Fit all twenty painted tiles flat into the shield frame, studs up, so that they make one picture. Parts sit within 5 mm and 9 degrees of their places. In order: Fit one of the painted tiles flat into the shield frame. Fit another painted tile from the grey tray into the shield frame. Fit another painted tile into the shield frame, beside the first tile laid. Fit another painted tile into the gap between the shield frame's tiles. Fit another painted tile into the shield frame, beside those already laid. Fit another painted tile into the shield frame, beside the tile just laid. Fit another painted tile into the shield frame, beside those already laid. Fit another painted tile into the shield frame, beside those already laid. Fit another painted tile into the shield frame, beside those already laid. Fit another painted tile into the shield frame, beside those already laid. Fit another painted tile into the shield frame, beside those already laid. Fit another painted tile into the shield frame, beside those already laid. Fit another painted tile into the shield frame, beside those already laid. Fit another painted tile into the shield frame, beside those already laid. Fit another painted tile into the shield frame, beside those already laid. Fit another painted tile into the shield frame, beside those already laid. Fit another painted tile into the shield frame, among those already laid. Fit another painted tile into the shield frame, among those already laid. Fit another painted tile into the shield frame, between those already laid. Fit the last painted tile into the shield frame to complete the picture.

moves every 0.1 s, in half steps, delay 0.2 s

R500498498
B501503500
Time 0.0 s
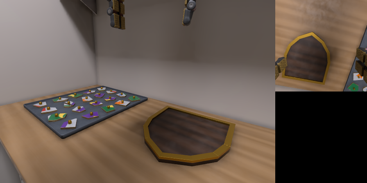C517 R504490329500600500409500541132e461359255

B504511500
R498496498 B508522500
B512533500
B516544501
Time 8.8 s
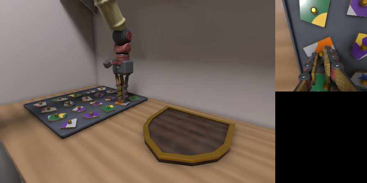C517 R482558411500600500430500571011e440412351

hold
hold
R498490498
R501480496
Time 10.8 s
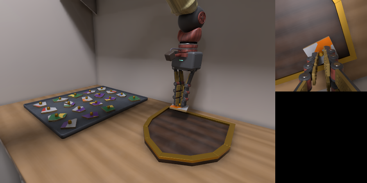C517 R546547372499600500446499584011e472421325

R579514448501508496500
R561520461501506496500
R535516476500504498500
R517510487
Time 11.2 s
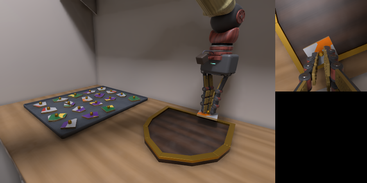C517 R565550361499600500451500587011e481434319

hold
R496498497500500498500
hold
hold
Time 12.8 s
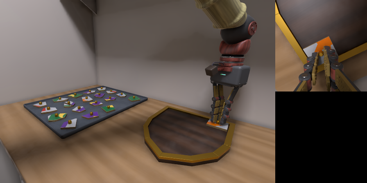C517 R570556360500600500457500590011e483442319

hold
hold
R496498497500500500513
hold
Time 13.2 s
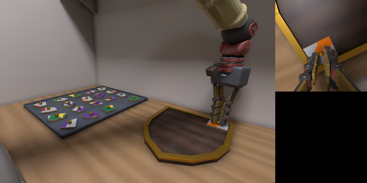C517 R570557360500600500457500590011e483442319

hold
hold
hold
R496492499
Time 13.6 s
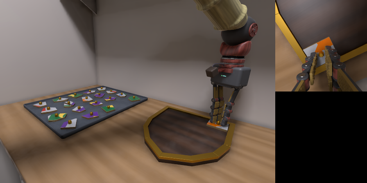C517 R570557359500600500457500590024e483443318

R496490499
R496484499
R489470502
R474452509500502500500
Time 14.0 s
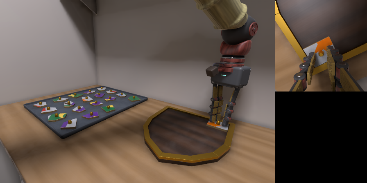C517 R570556360500600500457500590024e483442318

R447448522500504500500
R415456538500506500500
R392474550500508500500
R381486558500510500500
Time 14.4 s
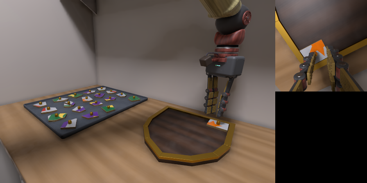C517 R561548364500600500459500591024e477428321

R379494558500510502500
R379496558500510502500
R381496558500510502500
R379496558500510502500
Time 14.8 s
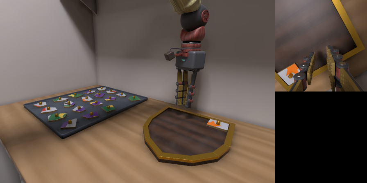C517 R537547376501600500466500594024e466414328

R379496558500510502500
R377496557500510502500
R378496560502510500500
R379496558502510502500
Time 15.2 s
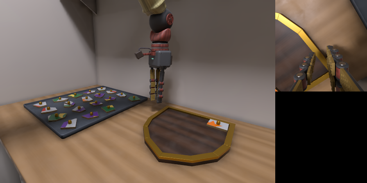C517 R513547388501600500473501596024e453407335

R379496558500510502500
R379496558500510502500
R379498558500508500500
R380496560502508500500
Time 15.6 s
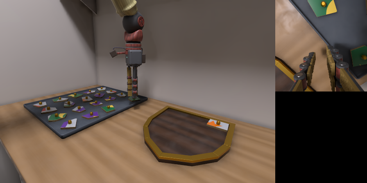C517 R489547400501600499480501598024e441402343

R379496558502510502500
R381494558502510502500
R381496558502510502500
R381498558500510502500
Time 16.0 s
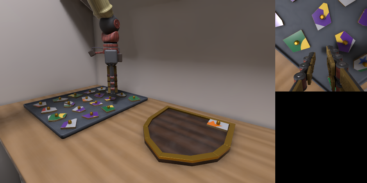C517 R464546413501600500486500599024e428400349

R381498558500510502500
R382496561502510500500
R383500557502510500500
R387502555502508502500
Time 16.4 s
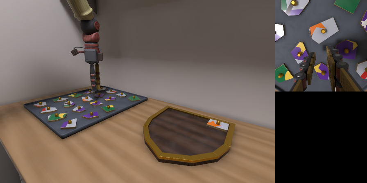C517 R440547425501600499493501600024e414400356

R401512548502508502500
R423522538502506502500
R449528523502504502500
R473520511
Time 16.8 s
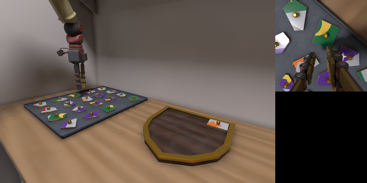C517 R419550435501600499499501600024e403404363

R491510504
hold
hold
R501496496
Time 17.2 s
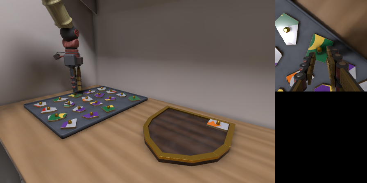C517 R416553437500600500500500600024e401407365

hold
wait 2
R503496496
hold
R503496496
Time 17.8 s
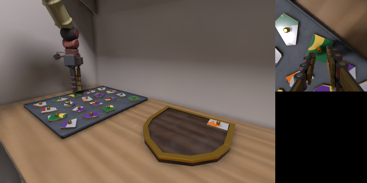C517 R416553437500600500499500600024e402407365

R503496496
hold
hold
R499502496
R497508495
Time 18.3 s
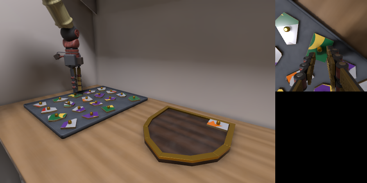C517 R416553437500600500499500600024e402407364

R497516495
R498518498
R499516496
R500508498500498500476
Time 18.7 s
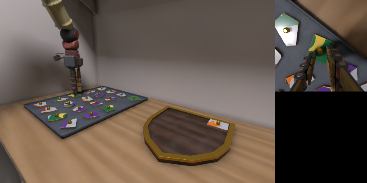C517 R415556437500600500500500600024e402409366

R500500498
hold
hold
hold
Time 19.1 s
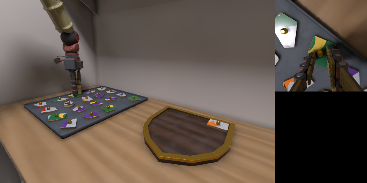C517 R415558437500600500499500600024e402410366

hold
hold
hold
hold
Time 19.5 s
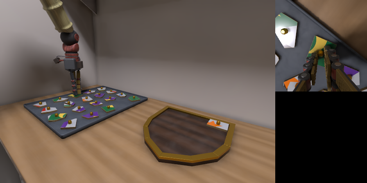C517 R415558437500600500499500600012e402410366

hold
hold
R500490498
R505480497
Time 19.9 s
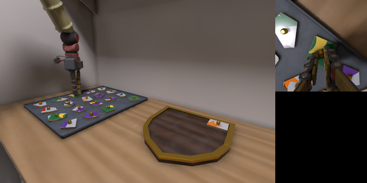C517 R415558437500600500499500600011e402410366

R516462491500496500500
R536448483500490500500
R567450468500480500500
R594462457500472500500
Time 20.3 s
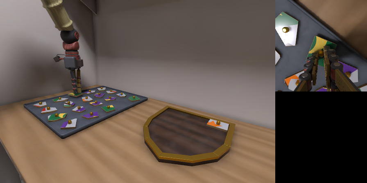C517 R417553436500600500497500600011e403406363

R612480448500468500500
R620490448500464500500
R621496446498464500500
R621496446498462498500
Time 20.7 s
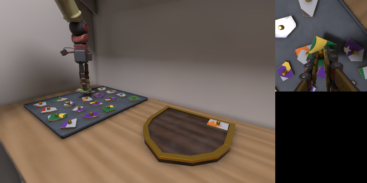C517 R436547428500600501477499597011e415401357

R620496448498462498500
R621496446500462498500
R621496446500464498500
R623496446500464498500
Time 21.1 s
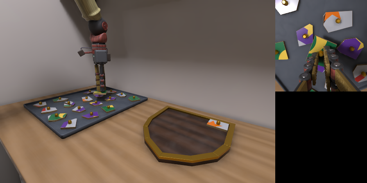C517 R461547418500600500452500588011e428402351

R622496448500464498500
R620498448498464500500
R618496448498462498500
R618498448500462498500
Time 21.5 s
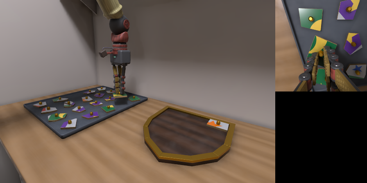C517 R486547407500600501432499573011e441405345

R618496448500464498500
R618498448500464498500
R616500449500464498500
R607508452500466498500
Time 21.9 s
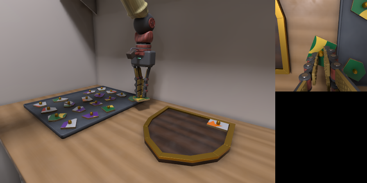C517 R510547397499600500415499553011e454411339

R589516460500472498500
R565524470498478498500
R538520483498488498500
R516512493500494498500
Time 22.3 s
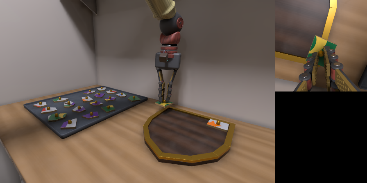C517 R532550388499600500406499533011e464420334

R503502496
R498498498
R498496500500500498500
hold
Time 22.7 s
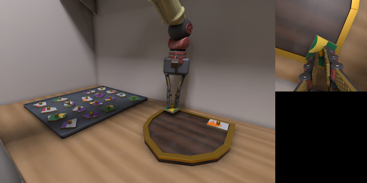C517 R535553386500600500404499529011e466423334

hold
hold
R496494497500496500500
R497496495500492500500
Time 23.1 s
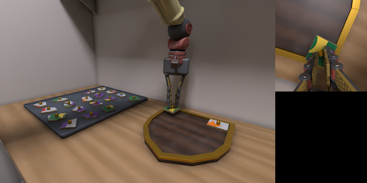C517 R536553386500600500404500529011e466423334

R497498493500490500500
R497500493500492500500
R497504495500494500500
R496508497500494500500
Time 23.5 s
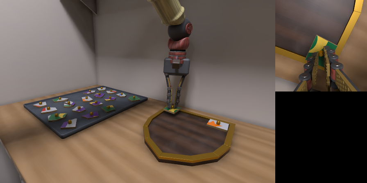C517 R536554386500600500403500523011e466423333

R496510499
R498506500
R496502499
R496500501
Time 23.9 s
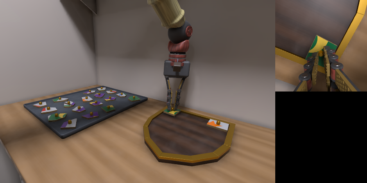C517 R536556385500600500402500521011e466424334

R496500501
hold
R496498499
hold
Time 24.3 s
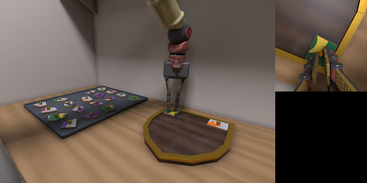C517 R535557386500600500402500521011e466425334

hold
hold
hold
R494498499
R492498500
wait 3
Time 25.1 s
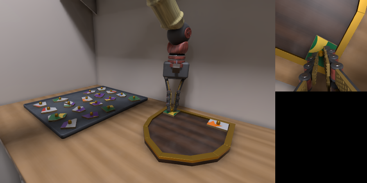C517 R535557386500600500402500521011e466425334

R498498498500500500513
hold
hold
hold
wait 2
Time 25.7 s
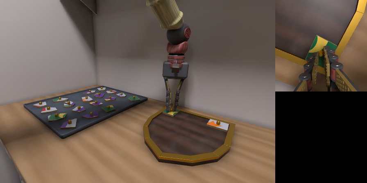C517 R535557386500600500402500521014e466425334

R496494499
R496494499
R496492499
R498488500
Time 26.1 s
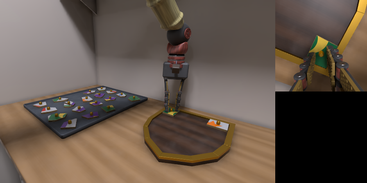C517 R535557386500600500402500521024e466425334

R501478496
R508462489
R523450478500502500500
R548452463500504500500
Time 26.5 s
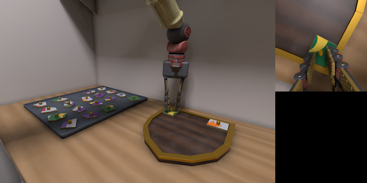C517 R535555386500600500402500521024e466423333

R568466446500504500500
R584482435500504500500
R585494431500504500500
R584502433500506498500
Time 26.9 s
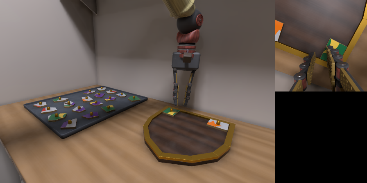C517 R546547378500600500403500523024e471423327

R575508437
R563514449500504498500
R544520462
R525518478
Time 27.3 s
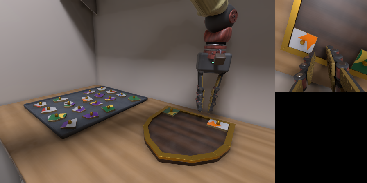C517 R563548365500600500403499526024e479433320

R510508490
R501500496
hold
hold
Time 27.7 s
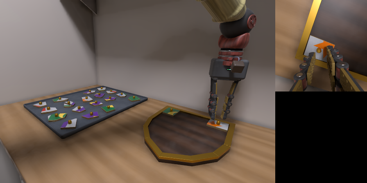C517 R569552361500600500404499527024e481438319

hold
R498502500
R500508500
R500514500
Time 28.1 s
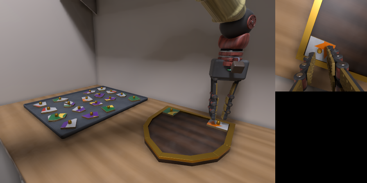C517 R569552360500600500404500527024e482438319

R498518498
R496516497
R496508497
hold
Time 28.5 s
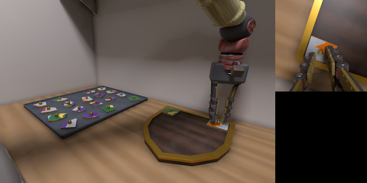C517 R569556361500600500404500527024e482442319

hold
R496496499500500500476
hold
hold
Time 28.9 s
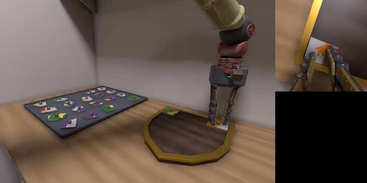C517 R569557361500600500404500527024e482443319

hold
hold
hold
hold
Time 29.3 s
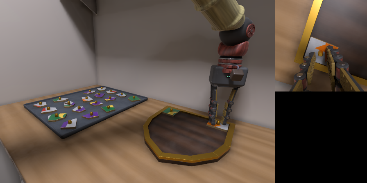C517 R569557361500600500404500527019e482443319

hold
hold
hold
hold
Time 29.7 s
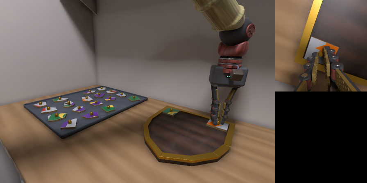C517 R569557361500600500404500527011e482443319

hold
R496494497500502500500
hold
R496494497500502500500
R496496497
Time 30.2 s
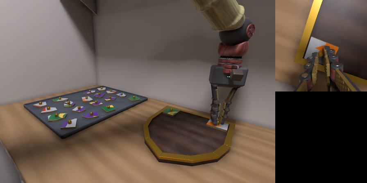C517 R569557361500600500404500527010e482443319

hold
hold
R496494497500500498513
hold
hold
